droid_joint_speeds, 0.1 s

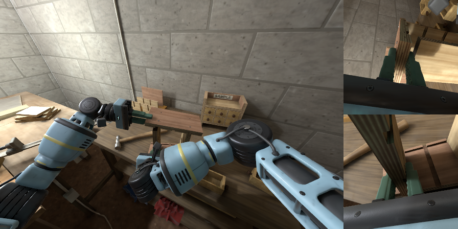R joints 112 0 -113 99 23 -94 -59, 551 39 883, 88 -10 -46, -14 -99 -6, 18. L joints 82 25 -34 81 118 -76 31, 560 55 1066, -14 -97 -18, 3 18 -98, 18. Torso joints 407. Base. Head -4 35. Camera 201 -7 1331, 82 -6 -57, -7 -100 0

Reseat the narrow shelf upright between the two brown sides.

[0.00, 0.00, 0.00, 0.00, 0.00, 0.00, 0.00, 1.00, 0.00, 0.04, 0.04, -0.03, 0.04, -0.07, -0.03, 1.00, 0.000, 0.000, 0.000, 0.00, 0.00, 0.00]
